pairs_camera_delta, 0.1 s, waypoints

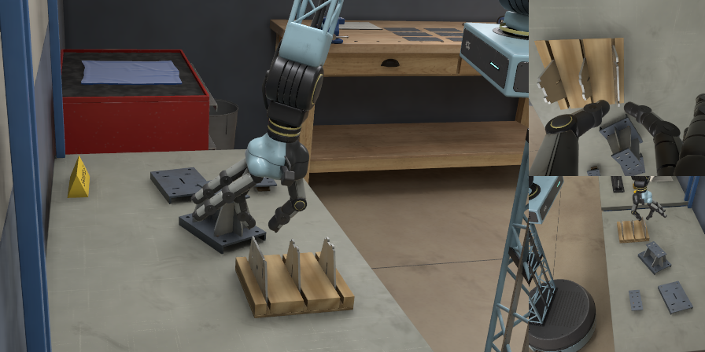R -2 82 1365, -20 88 44, -97 -12 -20, 24, tips 0 -24 176, 30 125 157, 0 22 178, -30 125 157. Camera 722, 5 -93 -37

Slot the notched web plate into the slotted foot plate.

position x=+0 y=+12 z=-9 rotation rx=-0.6 ry=-7.0 rz=+3.0 grip=-1 thumb thumb_x=+0 thumb_y=+0 thumb_z=+0 index index_x=+0 index_y=+0 index_z=+0 middle middle_x=+0 middle_y=+0 middle_z=-1 ring ring_x=+0 ring_y=+0 ring_z=+0
